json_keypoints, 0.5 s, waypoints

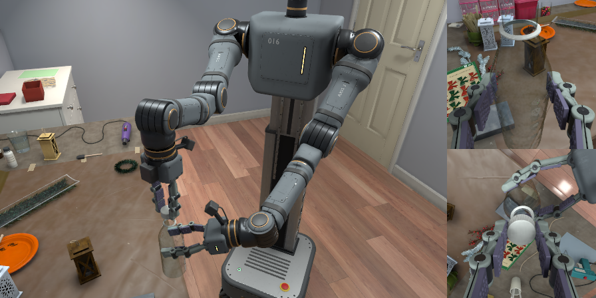R 657 -112 323, 0 0 -100, 18 98 0, 30. L 656 -111 211, 33 -91 -26, -94 -35 0, 56. Camera 1093 231 807, -78 -36 -52, -42 91 0
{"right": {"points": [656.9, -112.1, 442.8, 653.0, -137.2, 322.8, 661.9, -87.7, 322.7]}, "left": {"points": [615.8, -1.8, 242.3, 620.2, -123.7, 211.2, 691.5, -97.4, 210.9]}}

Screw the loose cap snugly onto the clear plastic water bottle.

{"right": {"points": [656.7, -110.9, 429.8, 654.8, -121.4, 309.9, 658.3, -101.7, 309.8]}, "left": {"points": [615.7, -1.7, 242.4, 621.6, -123.0, 211.2, 690.0, -97.7, 211.0]}}
